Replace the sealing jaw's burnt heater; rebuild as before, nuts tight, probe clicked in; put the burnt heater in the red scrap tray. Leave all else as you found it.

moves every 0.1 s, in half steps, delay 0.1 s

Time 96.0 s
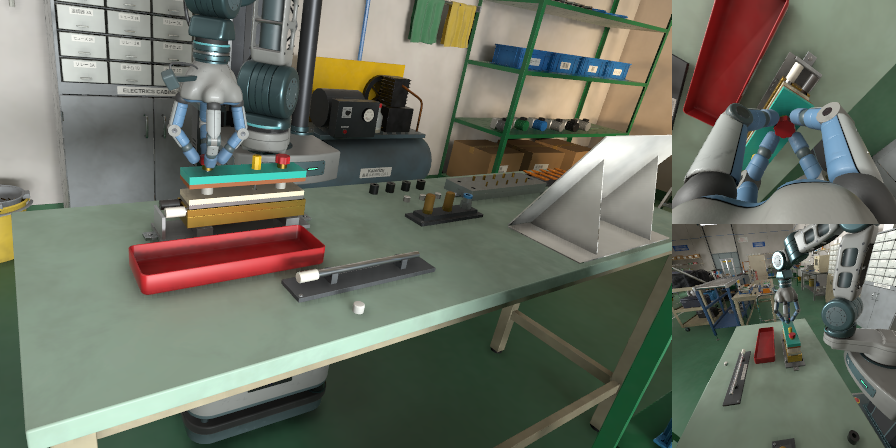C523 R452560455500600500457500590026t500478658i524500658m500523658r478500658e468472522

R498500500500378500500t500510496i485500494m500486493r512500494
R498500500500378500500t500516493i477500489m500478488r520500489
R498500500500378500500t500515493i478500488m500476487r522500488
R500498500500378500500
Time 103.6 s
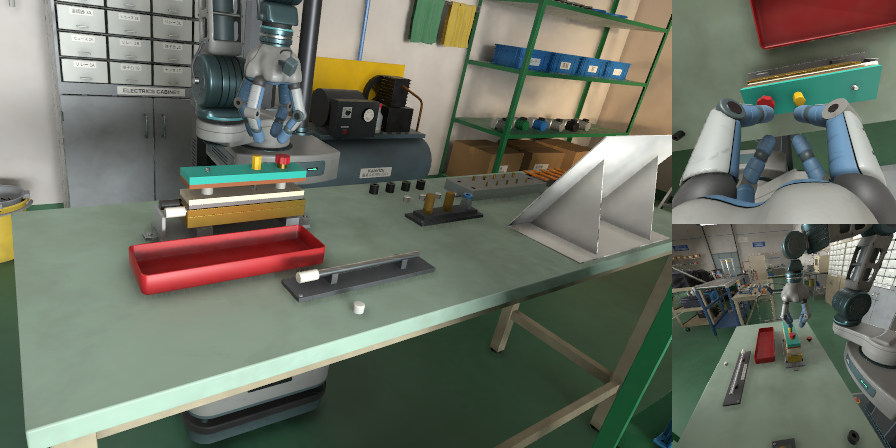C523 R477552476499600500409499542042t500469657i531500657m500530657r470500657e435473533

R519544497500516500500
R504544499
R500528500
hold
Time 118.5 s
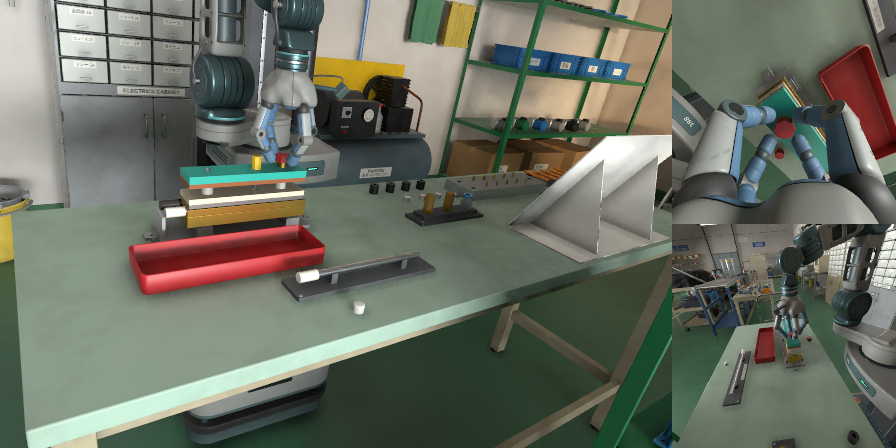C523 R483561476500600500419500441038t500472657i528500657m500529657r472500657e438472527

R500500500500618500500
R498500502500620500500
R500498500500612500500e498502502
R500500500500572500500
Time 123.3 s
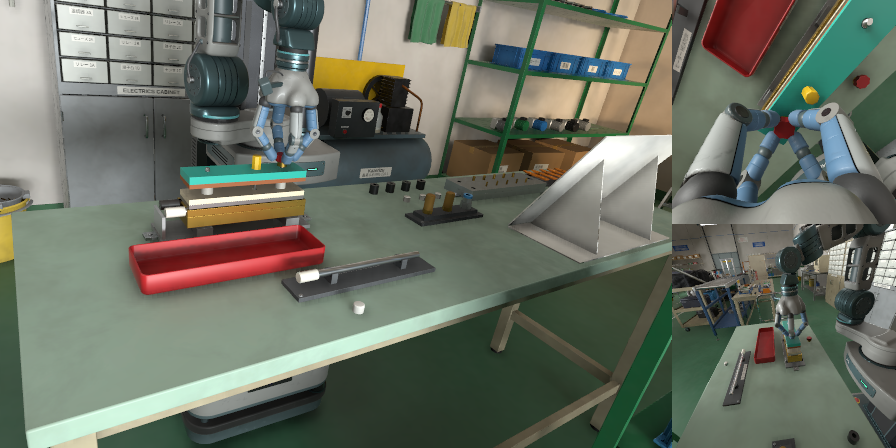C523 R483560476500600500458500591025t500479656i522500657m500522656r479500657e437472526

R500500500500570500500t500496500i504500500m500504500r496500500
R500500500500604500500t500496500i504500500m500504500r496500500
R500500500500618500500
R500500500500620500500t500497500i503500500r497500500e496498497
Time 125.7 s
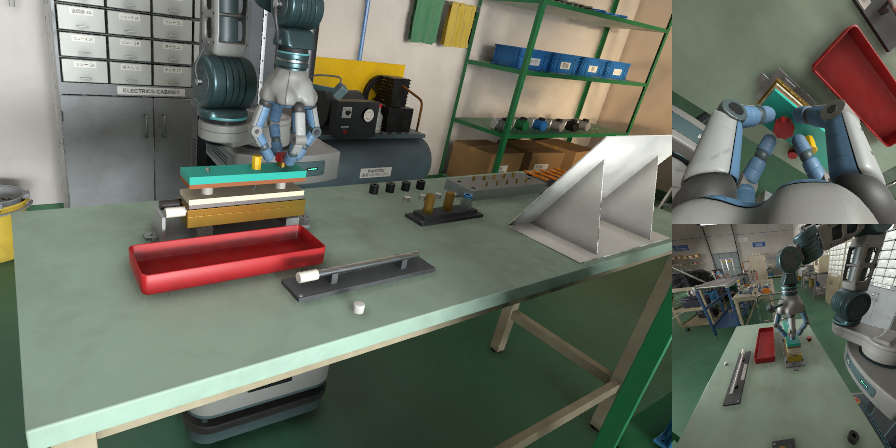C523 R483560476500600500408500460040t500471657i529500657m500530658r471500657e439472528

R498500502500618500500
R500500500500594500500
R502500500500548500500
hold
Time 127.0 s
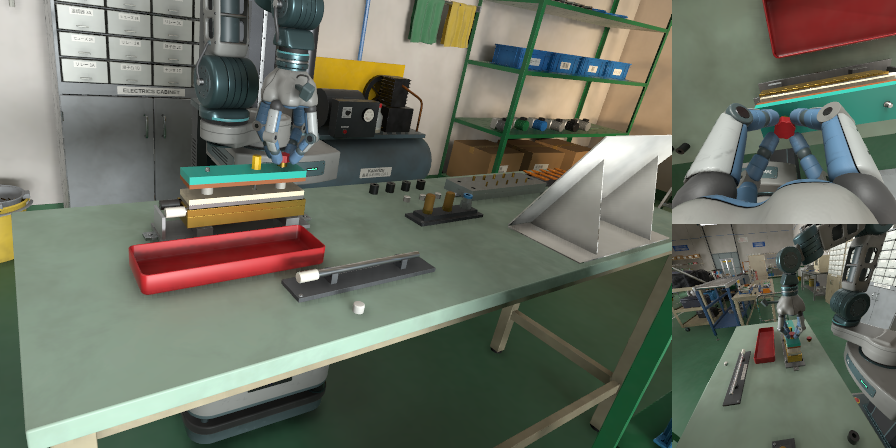C523 R483560476500600500405500530027t500479658i524500657m500525658r477500657e439473528

R498500500500382500500t500508495i486500494m500485493r513500493
R498500500500380500500t500513492i478500489m500477488r521500488
R500500500500380500500t500514492m500477488r522500488
R500498498500380500500m500478489
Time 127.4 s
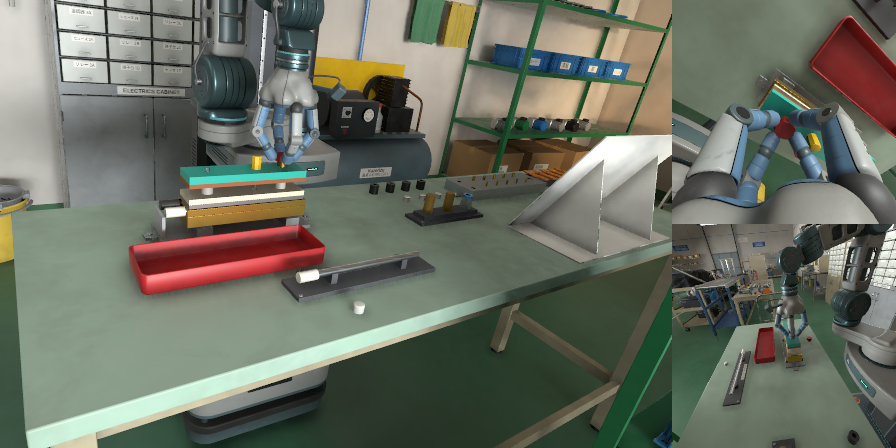C523 R483560476500600500413500450024t500480657i522500657m500523657r479500657e439472528

R500498498500380500500t500513494
R500498498500380500500
R500498498500380500500
R500498498500380500500
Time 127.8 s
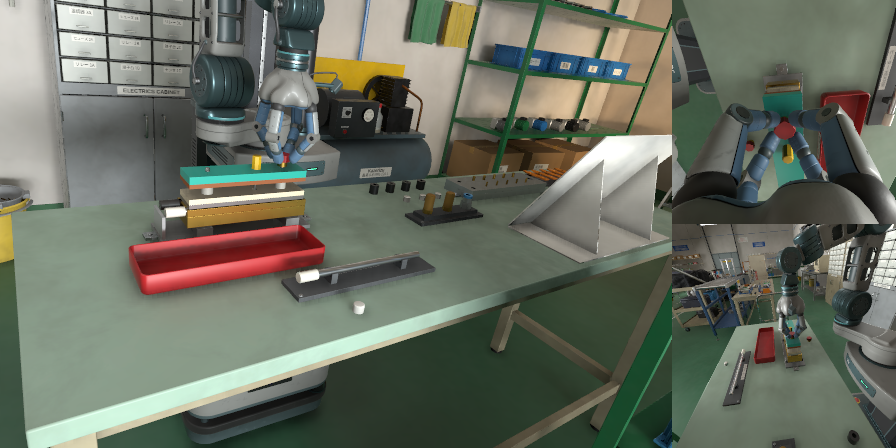C523 R483560476500600500482500402024t500480656i522500656m500522657r479500657e438472527

R502498498500380500500
R502498498500382500500
R502498498500382500500
R502498498500380500500
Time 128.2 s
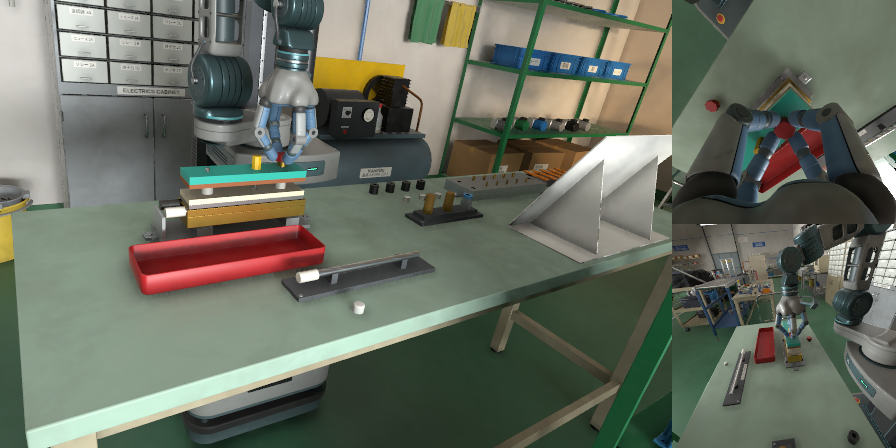C523 R483560476500600500562500422024t500480656i522500656m500522657r479500657e438472527

R502498498500380500500
R502498498500380500500
R504498501500380500500
R504498501500380500500
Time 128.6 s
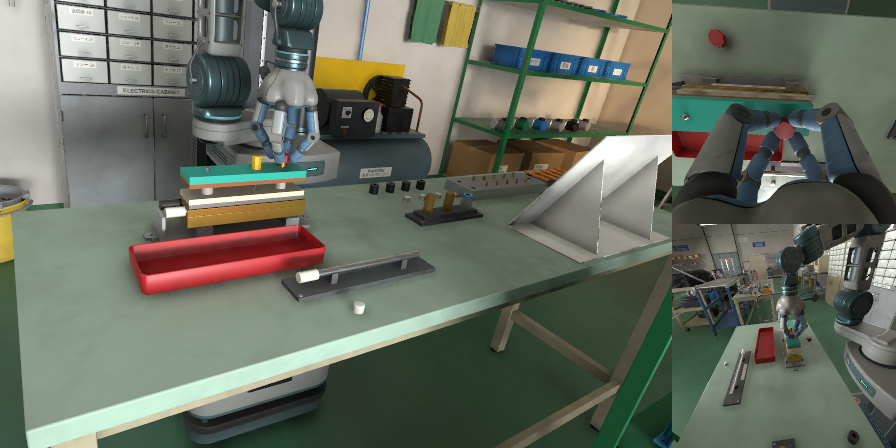C523 R483560476500600500600500496024t500480656i522500656m500522657r479500657e438472527

R504498501500380500500
R502498500500380500500
R502498502500380500500
R502498502500380500500
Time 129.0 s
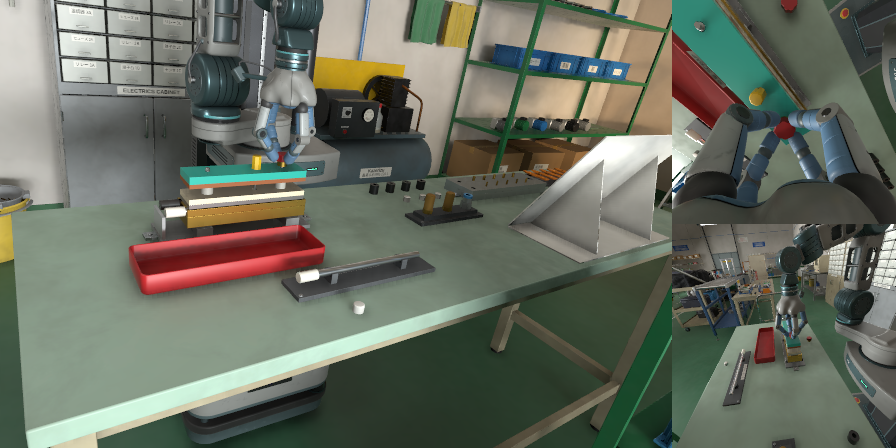C523 R483560475500600500568500573024t500480656i522500656m500522657r479500657e438472527

R502498502500380500500
R502498502500380500500
R502498502500388500500m499479489
R502498502500426500500m499479489
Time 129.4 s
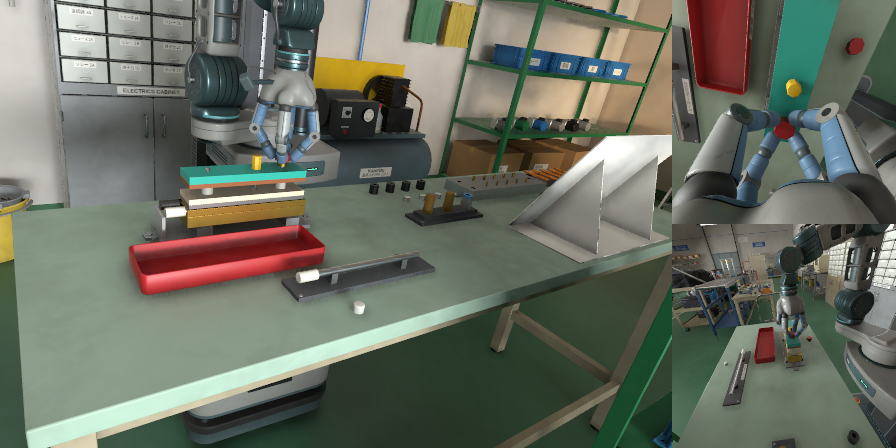C523 R483560475500600500489500599024t500480656i522500656m500522657r479500657e438472526

R500498502m499479489
Rm499479489
Rm498479489
Rm498479489
Rt500507497i490500496m499489495r511500495
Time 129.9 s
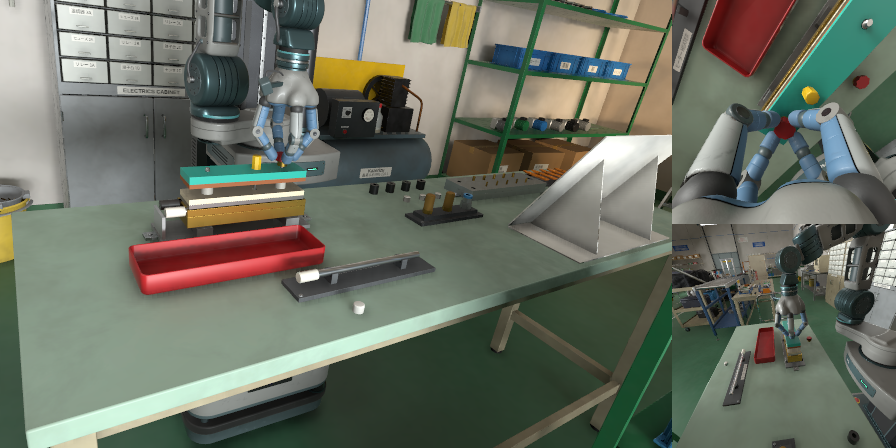C523 R483560475500600500458500591024t500480656i522500656m500522657r479500657e438472526

Rt500501500i501500500m500501500r501500500
R500498502500526500500t500498500i502500500m500502500r498500500
R500498502500572500500t500496500i504500500m500504500r496500500
R500500502500606500500t500496500i504500500m500504500r495500500
R500500500500618500500t500497500m500503500r496500500
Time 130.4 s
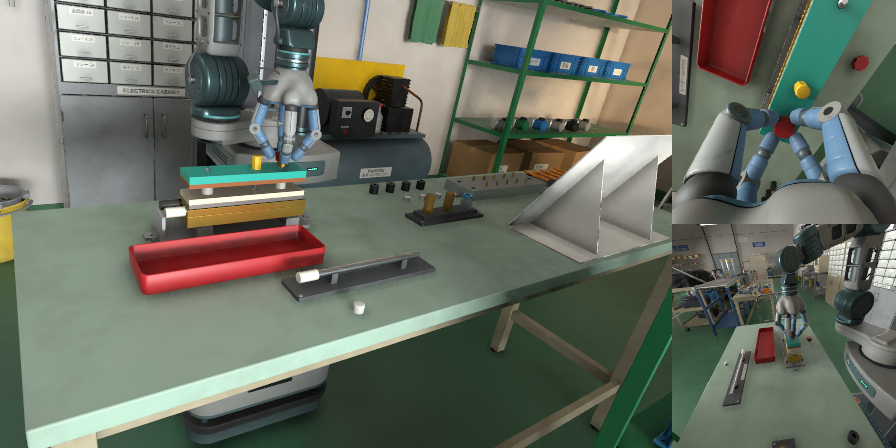C523 R483560476500600500490500599030t500476657i525500657m500525657r476500657e437472527

R500500500500620500500t500497500i501500500e497500495
R500500500500620500500i501500500m500501500r498500500
R498500500500620500500t500498500i501500500m500501500
R502500498500618500500t500498500r498500500
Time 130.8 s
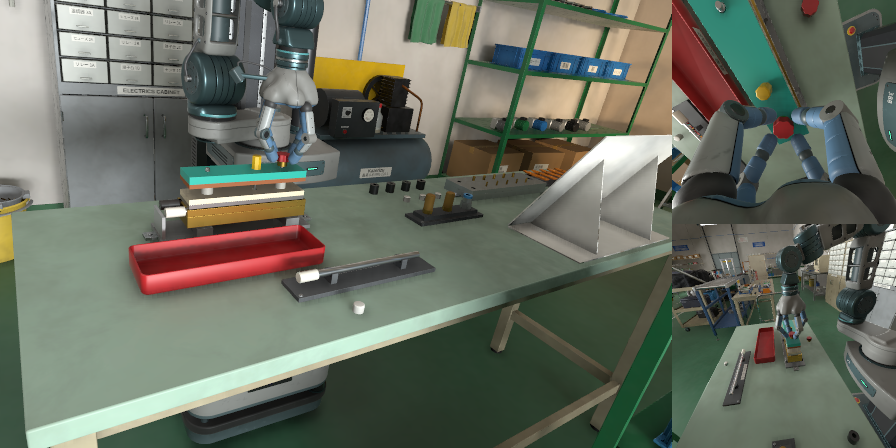C523 R483560476500600500569500573036t500473657i527500657m500528657r473500657e437472526

R502500500500618500500i501500500m500501500
R500500502500620500500
R500500500500620500500i501500500
R500500498500620500500
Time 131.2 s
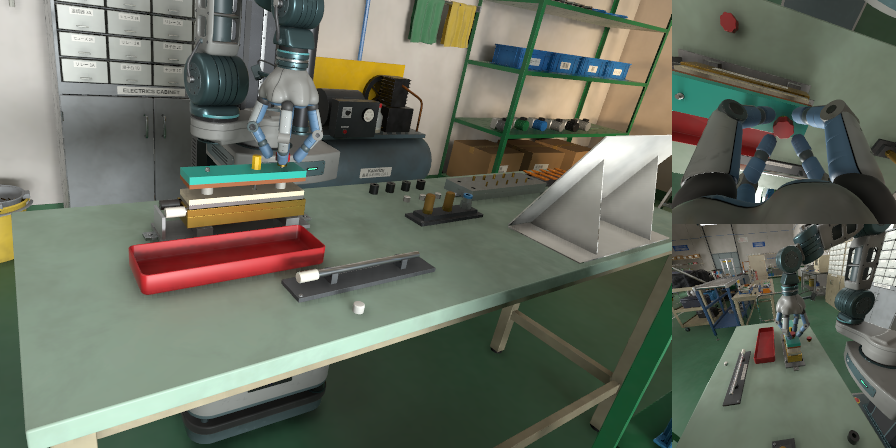C523 R483560476500600500600500495038t500471657i528500657m500529657r471500657e437472527

R500500500500620500500
R500500500500620500500
R500500500500618500500
R500500500500618500500
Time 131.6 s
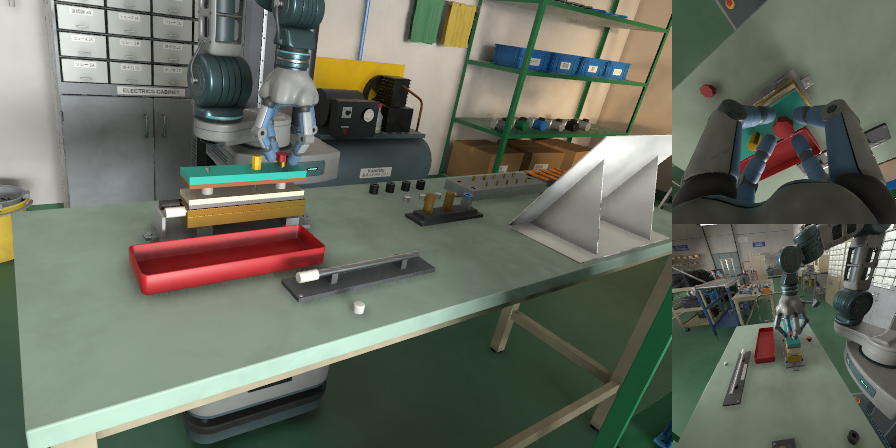C523 R483560476500600500561500421039t500471657i529500657m500529657r471500657e438472527

R500500500500620500500e496500497
R500500500500620500500
R498500502500620498500
R500500500500620498500
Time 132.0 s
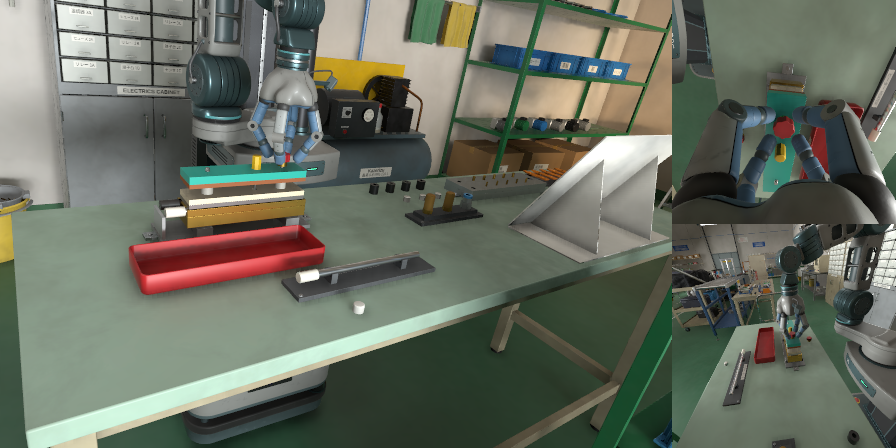C523 R483560476500600500480500402039t500471657i529500657m500529657r471500657e438472527

R500500500500620500500
R500498500500618500500
R502500500500618500500
R500500500500620500500
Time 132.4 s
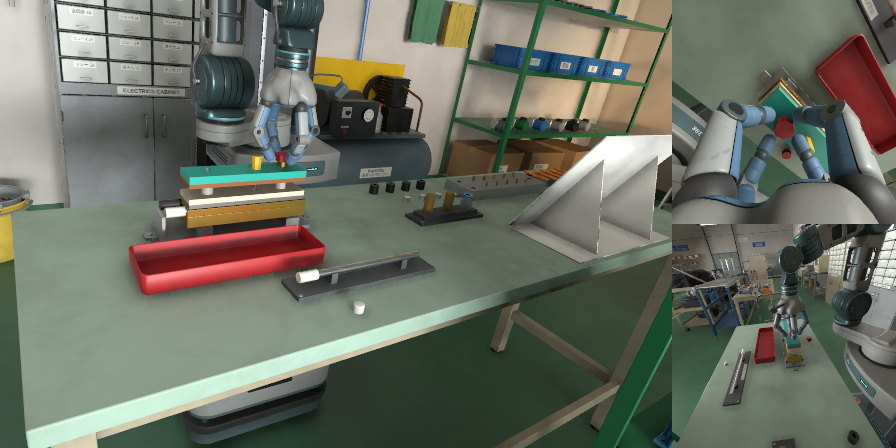C523 R483560476500600500413500451039t500471657i529500657m500529657r471500657e438472527

R500500500500620500500
R500500500500620500500e500500500
R500500500500594500500
R500500500500548500500
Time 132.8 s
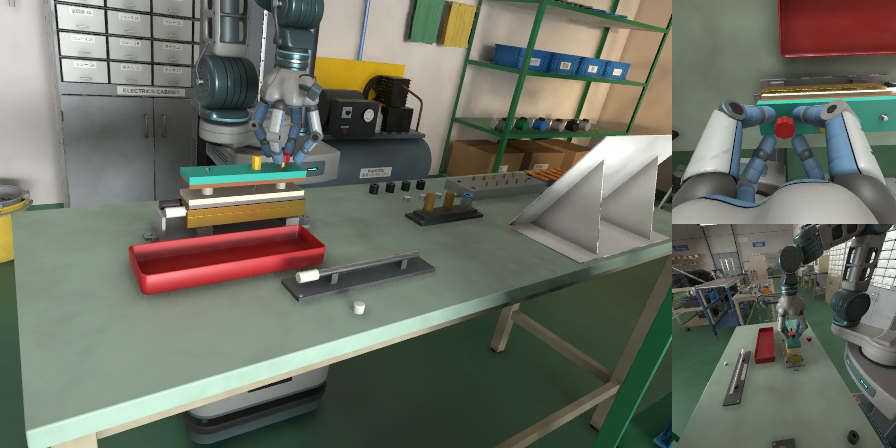C523 R483560476500600500406500533039t500471657i529500657m500529657r471500657e439473528

hold
hold
hold
Rt500505500i495500500m500495500r505500500
Rt500502500i499500500m500499500r501500500
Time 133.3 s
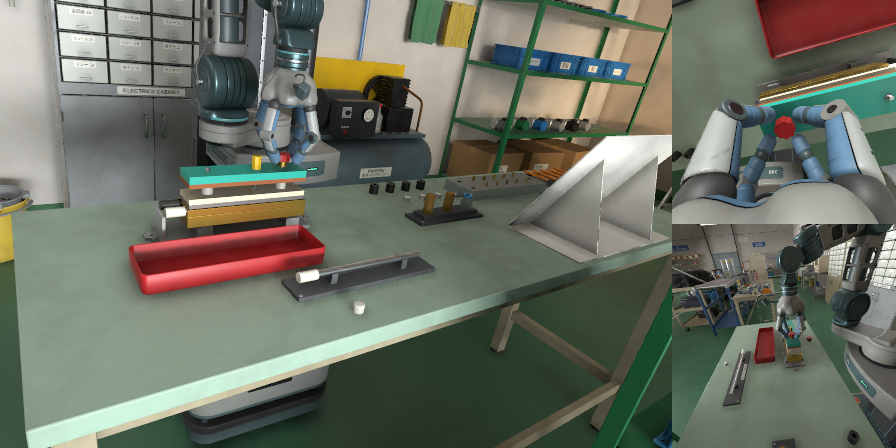C523 R483560476500600500410500544039t500471657i529500657m500529657r471500657e439473528

Rt500505498i491500497m500491497r509500497
R500500500500492500500t500504500i496500500m500496500r504500500
R500500500500452500500t500503501
R500498500500408500500i503500501m500503501r501500501
